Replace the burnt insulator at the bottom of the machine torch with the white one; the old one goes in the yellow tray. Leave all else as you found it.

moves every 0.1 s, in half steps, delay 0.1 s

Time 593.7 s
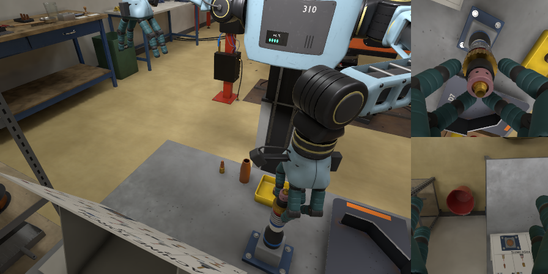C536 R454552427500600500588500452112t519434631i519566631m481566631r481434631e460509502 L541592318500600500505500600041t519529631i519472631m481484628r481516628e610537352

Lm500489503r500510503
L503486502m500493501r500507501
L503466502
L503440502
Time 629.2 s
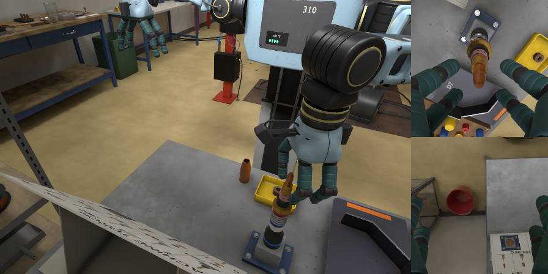C536 R454552427500600500588500452112t519434631i519566631m481566631r481434631e460510502 L541579318500600500496500600040t519529631i519472631m481473631r481527631e610533352

L503476502m500499500
L503452502
L504428505
L503416514500496500500
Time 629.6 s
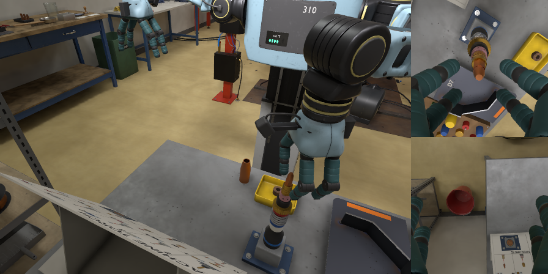C536 R454552427500600500588500452112t519434631i519566631m481566631r481434631e460510502 L541575318500600500496500600040t519528631i519472631m481472631r481527631e610531352

L497428549500484500500
L493448590500470500500
L489476624500458500500e519486496
L488500643501448498500e521496498
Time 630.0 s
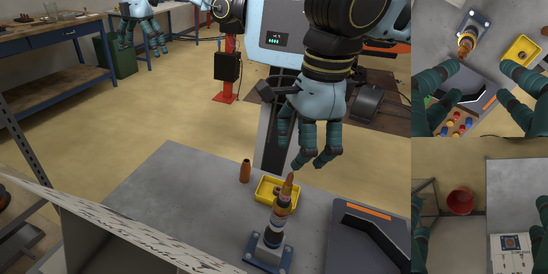C536 R454552427501600500588500452112t519434631i519566631m481566631r481434631e460510502 L540564329500600499483501599040t519528631i519472631m481472631r481527631e612526352

L488528647503440499500e514506497
L487552645503436499500
L486574636503432499500
L484590628503430499500
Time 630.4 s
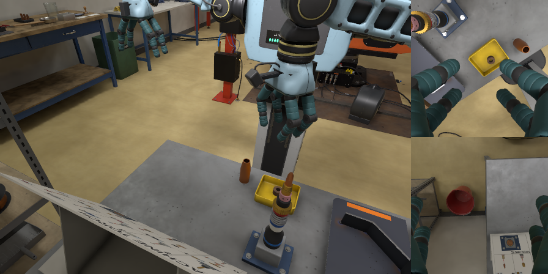C536 R454552427501600500588500452112t519434631i519566631m481566631r481434631e460510502 L537570352500600499451501587040t519528631i519472631m481472631r481528631e613528351

L486604619504428501500
L486612612503430502500
L487618603502432501500
L487622593502436501500
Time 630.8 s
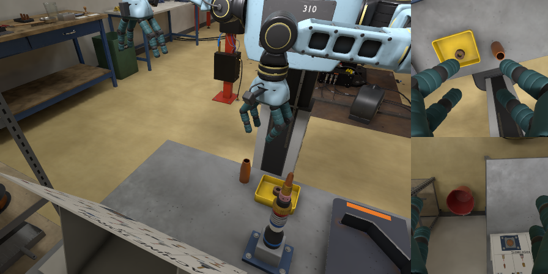C536 R454552427500600500588500452112t519434631i519566631m481566631r481434631e460510502 L535585368500600499424501566040t519528631i519472631m481472631r481528631e610534352

L490622578502442501500
L491616562502450501500
L495598543502464501500
L497576525501474503500
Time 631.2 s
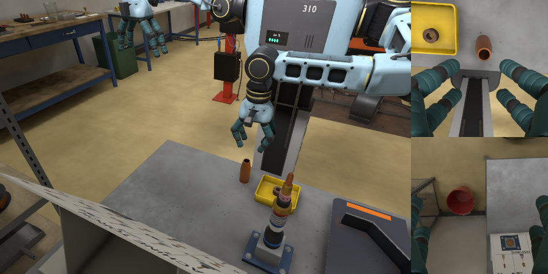C536 R454552427500600500588500452112t519434631i519566631m481566631r481434631e460509502 L532606381501600500407501536040t519528631i519472631m481472631r481528631e604545355

L501546513
hold
hold
hold
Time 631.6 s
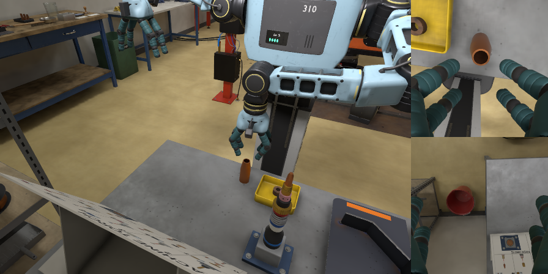C536 R454552427500600500588500452112t519434631i519566631m481566631r481434631e460509502 L532612382500600500405500531040t519528631i519472631m481472631r481528631e604548355

L503500499500500500500
hold
hold
L500518500
L500538500
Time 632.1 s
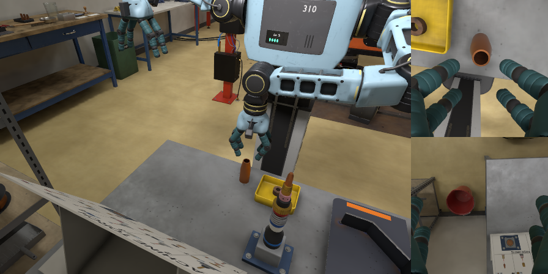C536 R454552427500600500588500452112t519434631i519566631m481566631r481434631e460509502 L532613382500600500405500531040t519528631i519472631m481472631r481528631e604548355

L500558500
L502566501
L502562501
L503552502
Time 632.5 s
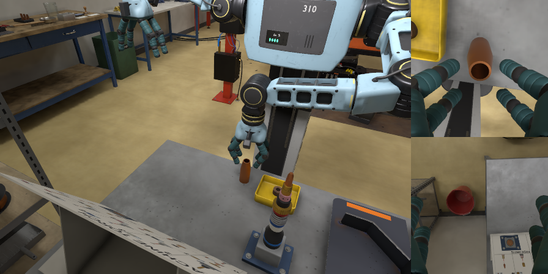C536 R454552427500600500588500452112t519434631i519566631m481566631r481434631e460509502 L532623382500600500405500531040t519528631i519472631m481472631r481528631e603553357

L504534501
hold
L503506499
hold
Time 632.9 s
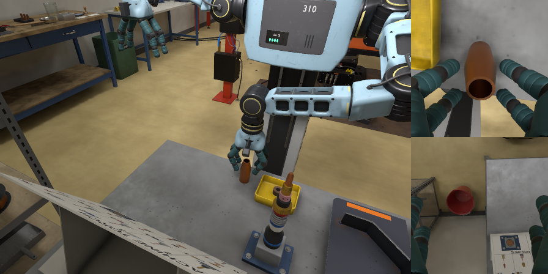C536 R454552427500600500588500452112t519434631i519566631m481566631r481434631e460509502 L532627382500600500405500531040t519528631i519472631m481472631r481528631e603555358

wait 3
Lt500495500i500506500m500506500r500494500
Lt500489500i500512500m500512500r500488500
Lt500489500i500512500m500512500r500488500
Lt500497499i500506498m500506498r500494498
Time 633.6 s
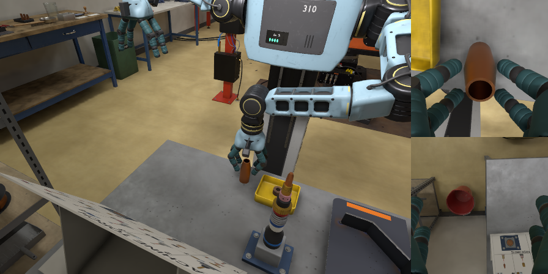C536 R454552427500600500588500452112t519434631i519566631m481566631r481434631e460509502 L532627382500600500405500531031t519523631i519476631m481476631r481523631e603555358

Lt500483493i500527488m500525488r500475488
Lt500470482i500545469m500540470r500460470
L503496499t500463476i500550457m500543461r500457461
L503484502t500465478m500534469r500466469
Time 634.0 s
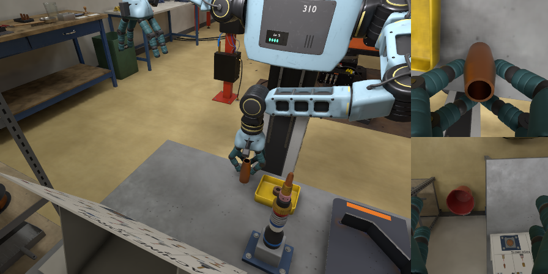C536 R454552427500600500588500452112t519434631i519566631m481566631r481434631e460509502 L532627382500600500405500531023t519520630i519480631m481495625r481505625e603555358

L502466501t500464478i500552454m500535468r500465468
L503442499
L503420492
L504396481
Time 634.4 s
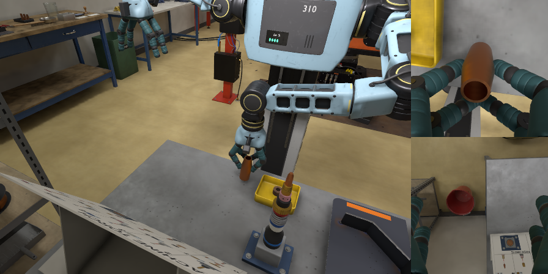C536 R454552427500600500588500452112t519434631i519566631m481566631r481434631e460509502 L532623382500600500405500531022t519518629i519480631m481495625r481504625e603553357

L506376467
L508364454
L509358445
L511358439
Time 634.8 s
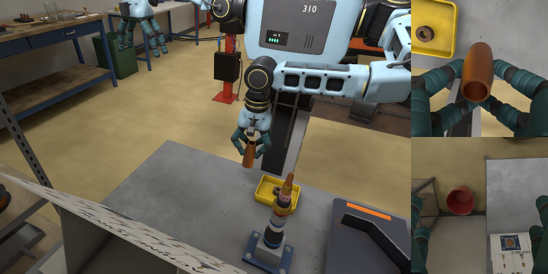C536 R454552427501600500588500452112t519434631i519566631m481566631r481434631e460509502 L532605378499600500405499531022t519518629i519480631m481495625r481504625e605545354

L511360432
L511362428
L512366423
L511370418
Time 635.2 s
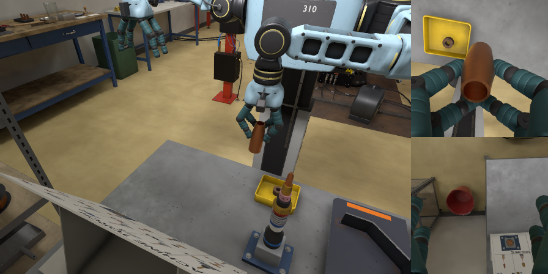C536 R454552427500600500588500452112t519434631i519566631m481566631r481434631e460510502 L533580365500600500405500531022t519518629i519480631m481495625r481504625e609532352

L513376411
L515388398e500428507
L515404387e496434509
L517432373e489452509
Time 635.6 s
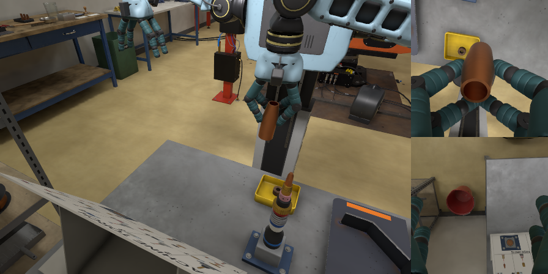C536 R454552427500600500588500452112t519434631i519566631m481566631r481434631e460510502 L535561350500600501405500531022t519518629i519480631m481495625r481504625e610522353

L519458367e480474508
L518488376e475490507
L515506394
L511520428
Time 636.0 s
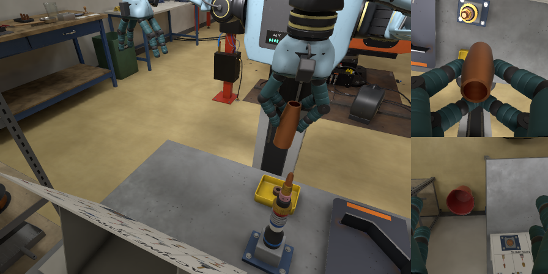C536 R454552427500600500588500452112t519434631i519566631m481566631r481434631e460510502 L536555332500600502405500531022t519518629i519480631m481495625r481504625e607519354

L509526460
L507522483
Lt499465479
hold
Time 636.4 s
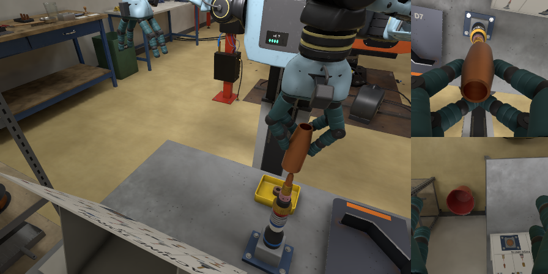C536 R454552427500600500588500452112t519434631i519566631m481566631r481434631e460510502 L537558322500600501405500531022t519518629i519480631m481495625r481504625e606520354

hold
hold
L504506501
L504516501
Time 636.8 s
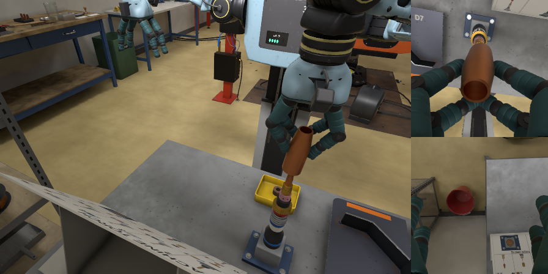C536 R454552427500600500588500452112t519434631i519566631m481566631r481434631e460510502 L537559322500600500405500531022t518518629i519480631m481495625r481504625e606520354

L506534502
L506548502
L503558502
L504562501
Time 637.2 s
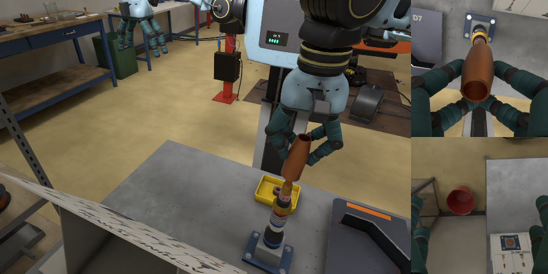C536 R454552427500600500588500452112t519434631i519566631m481566631r481434631e460510502 L538564322500600500405500531022t518518629i519480631m481495625r481504625e607523353

L503556502
L503546502t501465480i500552453
L503540502
L503536502
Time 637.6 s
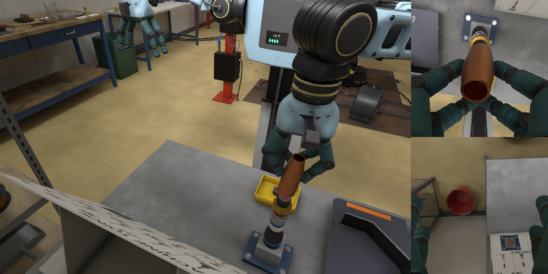C536 R454552427500600500588500452112t519434631i519566631m481566631r481434631e460510502 L538573322500600500405500531022t518518629i519480631m481495625r481504625e608527352

L501534503
L501530503
L501526503
L501526503
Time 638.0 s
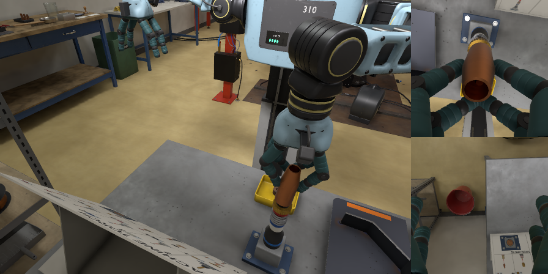C536 R454552427500600500588500452112t519434631i519566631m481566631r481434631e460510502 L538579322500600500405500531022t519518629i519480631m481495625r481504625e608530352

L501524503
L501526503
L502526501
Lt499464477i500552456
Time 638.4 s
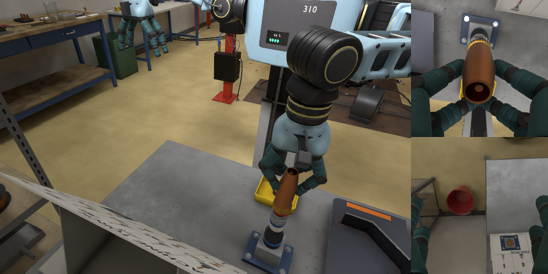C536 R455552427500600500588500452112t519434631i519566631m481566631r481434631e460510502 L538581323500600499405500531022t519518629i519480631m481495625r481504625e608530352

hold
hold
hold
hold
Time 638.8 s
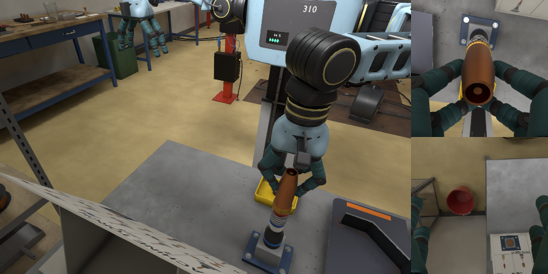C536 R454552427500600500588500452112t519434631i519566631m481566631r481434631e460509502 L537581323500600498405500530022t518517628i519479631m481495625r481504625e608531352

L503512499
L503504499
L503496499
L503490499
hold
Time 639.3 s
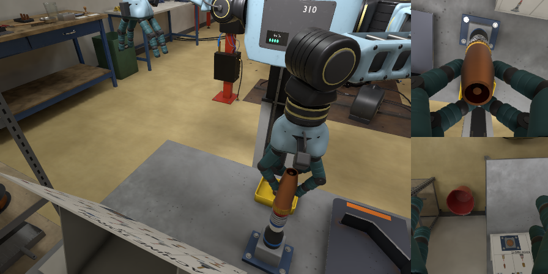C536 R454552427500600500588500452112t519434631i519566631m481566631r481434631e460510502 L537581323500600499405500530022t518517628i519479631m481495625r481504625e608530352

hold
L503492502
hold
hold
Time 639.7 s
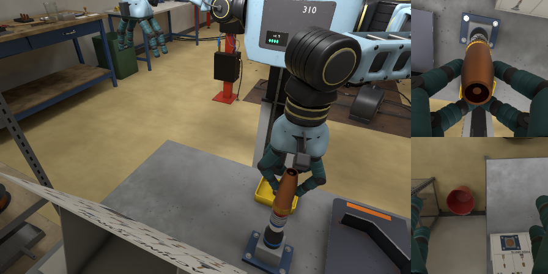C536 R454552427500600500588500452112t519434631i519566631m481566631r481434631e460510502 L537581323500600500405500530022t518517628i519479631m481495625r481504625e608530352

hold
Lt500481491i500534483m500521486r500479486
Lt500500499i500500499m500501500r500501500
Lt500502500i500498500m500498500r500502500
Lt500504500i500496500m500496500r500504500
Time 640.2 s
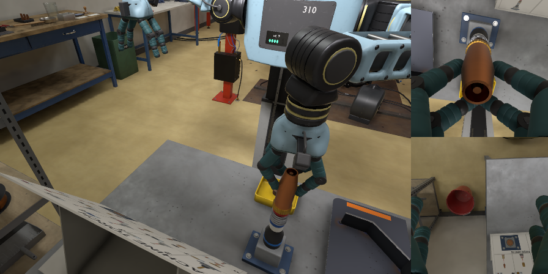C536 R454552427500600500588500452112t519434631i519566631m481566631r481434631e460510502 L537580323500600500405500531026t518519629i519477631m481494626r481506626e608530352

Lt500511501i500491499m500484502r500515502
Lt500521502i500483499m500476504r500524504
Lt501514502i500488500m500476505r500524505
Li500494500m500483503r500518503
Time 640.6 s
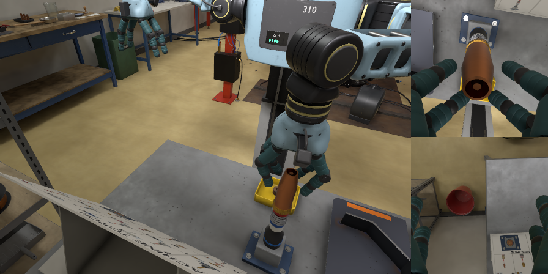C536 R454552427500600500588500452112t519434631i519566631m481566631r481434631e460510502 L537580323500600500405500531052t518534630i519466631m481478629r481522629e608530352

Lm500490501
Lr500506500
L504500501m500497500r500503500
hold
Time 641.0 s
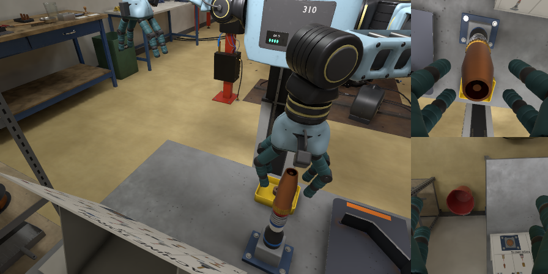C536 R454552427500600500588500452112t519434631i519566631m481566631r481434631e460510502 L537580323500600500405500531058t519537631i519463631m481465630r481536631e608530352

hold
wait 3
L503486502
L503466502
L503440502
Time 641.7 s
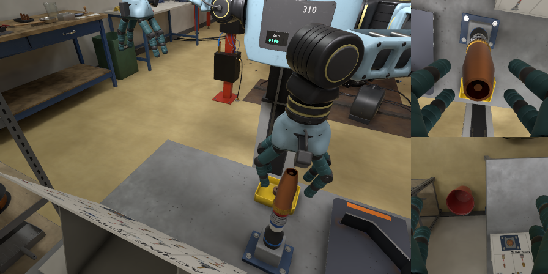C536 R454552427500600500588500452112t519434631i519566631m481566631r481434631e460510502 L537578323500600500405500531058t519537631i519463631m481464631r481536631e608529352

L502420501
L511414515
L525418542
L542436576
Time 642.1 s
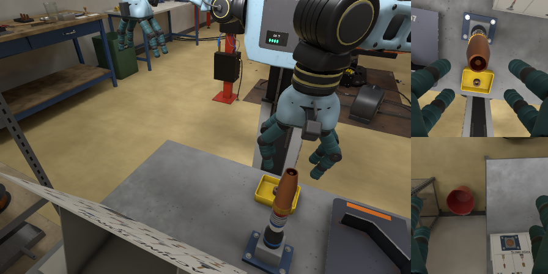C536 R454552427500600500588500452112t519434631i519566631m481566631r481434631e460510502 L538567323500600500405500531058t519537631i519463631m481464631r481536631e608525353

L559458604
L569480621
L571496622
L563508609
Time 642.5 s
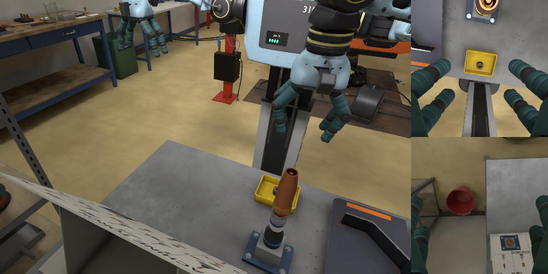C536 R454552427501600500588500452112t519434631i519566631m481566631r481434631e460510502 L546561339499600499405500531058t519537631i519463631m481464631r481536631e619523351

L550518586
L535518558
L520514534
hold
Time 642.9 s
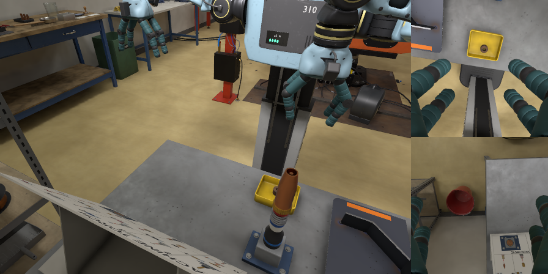C536 R454552427501600500588500452112t519434631i519566631m481566631r481434631e460510502 L554563353500600499405500531058t519537631i519463631m481464631r481536631e629524351

hold
hold
hold
hold
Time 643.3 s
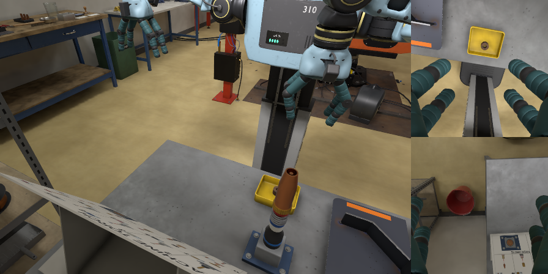C536 R454552427500600500588500452112t519434631i519566631m481566631r481434631e460510502 L554563353500600500405500531058t519537631i519463631m481464631r481536631e629525351

hold
hold
hold
hold
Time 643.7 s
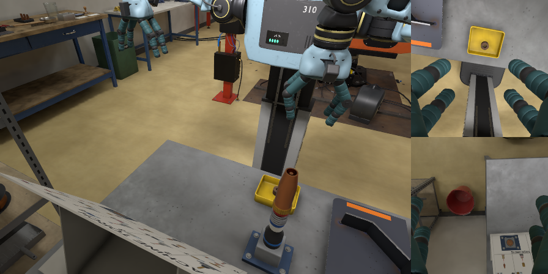C536 R454552427500600500588500452112t519434631i519566631m481566631r481434631e460510502 L554563353500600500405500531058t519537631i519463631m481464631r481536631e629525351

hold
